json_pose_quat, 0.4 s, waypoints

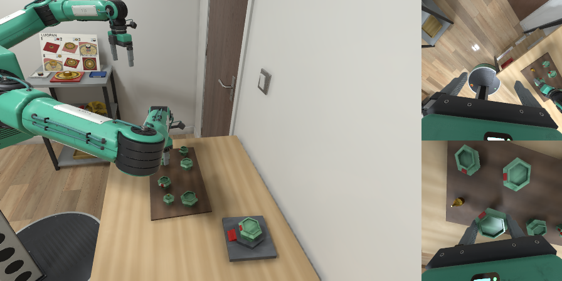R 461 -397 59, 0 0 -100, -25 -97 0, 62. L 578 -29 367, 0 0 -100, 0 -100 0, 110. Base. Camera -62 -1004 706, 68 47 -57, 61 -79 7
{"right": {"position": [0.461, -0.397, 0.059], "rotation": [0.001, -0.992, 0.125, 0.000], "gripper": 0.062}, "left": {"position": [0.578, -0.029, 0.367], "rotation": [0.001, -1.000, 0.000, 0.001], "gripper": 0.110}, "base": [0.000, 0.000, 0.000]}

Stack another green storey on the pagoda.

{"right": {"position": [0.452, -0.471, 0.105], "rotation": [0.001, -0.999, 0.041, 0.001], "gripper": 0.052}, "left": {"position": [0.577, -0.028, 0.367], "rotation": [0.000, -1.000, 0.000, 0.001]}}
